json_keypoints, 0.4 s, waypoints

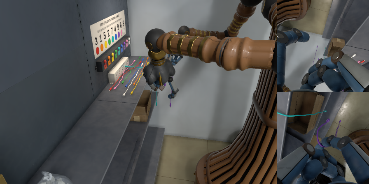R 553 -323 1031, 32 6 -95, -89 35 -28, 0, tips 0 27 138, 10 0 178, 0 -24 95, -10 0 177. L 524 356 1188, 0 -39 -92, 52 79 -34, 0, tips 0 -27 137, 54 0 179, 0 22 91, -55 0 179. Base. Camera 399 1190 1641, 24 -84 -48, -97 -24 -5
{"right": {"points": [515.4, -329.9, 1145.0, 562.4, -326.7, 1034.2, 544.6, -319.6, 1028.6], "thumb": [0.0, 26.6, 137.6], "index": [9.6, 0.2, 177.6], "middle": [0.0, -23.6, 95.0], "ring": [-9.7, 0.4, 177.4]}, "left": {"points": [524.3, 403.0, 1298.6, 529.6, 363.9, 1184.8, 519.3, 348.1, 1191.6], "thumb": [0.0, -27.4, 136.6], "index": [54.5, 0.1, 178.7], "middle": [0.5, 22.5, 91.3], "ring": [-54.8, 0.3, 179.2]}, "base": [0.0, 0.0, 0.000]}

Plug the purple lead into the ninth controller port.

{"right": {"points": [523.5, -294.5, 1219.0, 567.8, -270.6, 1109.6, 550.2, -261.8, 1106.2], "thumb": [0.0, 33.5, 124.4], "index": [3.3, 0.3, 174.2], "middle": [0.0, -23.2, 105.5], "ring": [-3.2, 0.3, 173.8]}, "left": {"points": [524.2, 403.3, 1298.7, 529.4, 364.0, 1185.0, 519.1, 348.3, 1191.7], "thumb": [0.0, -34.2, 122.1], "index": [54.4, 0.0, 178.3], "middle": [0.4, 21.7, 101.8], "ring": [-55.2, 0.3, 179.3]}, "base": [0.0, -0.1, 0.000]}
